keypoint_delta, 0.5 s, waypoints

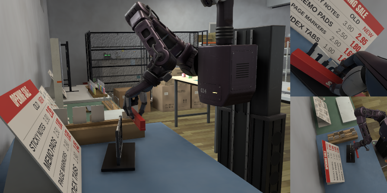R -37 212 853, -3 100 0, -99 -3 -14, 11, tips 12 26 105, 21 49 106, 5 50 105, -8 33 50, -18 33 45. Base. Camera 355, 0 17 98, 100 3 0

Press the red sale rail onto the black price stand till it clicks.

R446481490484500496505500504t503519493i497489496m499491496r499501498l500501498 B500500500
